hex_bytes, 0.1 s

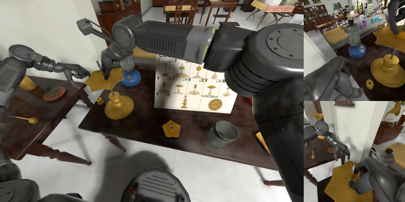R -210 261 357, -44 87 -23, -47 0 88, 8, tips 15 31 124, 15 63 125, 7 45 63, -10 43 56, -22 41 51. L -381 358 426, 35 91 -22, -52 0 -85, 43, tips 15 -7 124, 15 -87 125, 6 -43 74, -10 -41 66, -22 -39 60. Base. Camera 498, -3 78 62, 100 4 0

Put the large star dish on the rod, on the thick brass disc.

7747FD8EB800800800FFF8008008008008008008008008008008008008008008008008008008008008008C1800800800800800800800800800800800800800800800800800800
